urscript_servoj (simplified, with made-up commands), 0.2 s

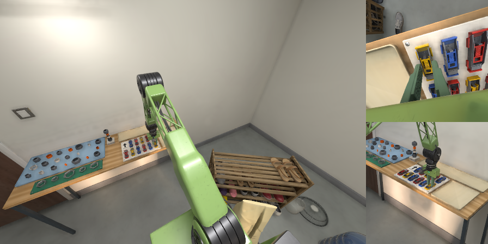R joints -2 60 100 0 20 2, 881 26 27, 1 0 -100, 0 100 0, 23. Torso joints 816. Base. Camera 17 156 931, 71 -36 -61, -45 -89 0
servoj([-0.0321, 1.0404, 1.7519, -0.0035, 0.3436, 0.0397])
rq_move(198)
set_torso([0.816])
set_base([0.000, 0.000, 0.0000])

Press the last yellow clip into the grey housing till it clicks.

servoj([-0.0310, 1.0376, 1.7538, -0.0036, 0.3442, 0.0386])
rq_move(171)
